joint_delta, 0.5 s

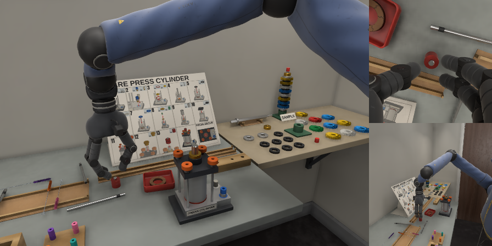R joints 128 -7 -113 85 -65 39 82, 697 270 862, 0 0 -100, -21 98 0, 27, tips 0 -26 177, 15 24 178, -15 24 178. Torso joints 385. Base. Camera 56 308 1234, 86 -36 -36, -39 -92 -2

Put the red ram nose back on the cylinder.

R479500490516519473512498t500503500i500498500m500499500 B500500500
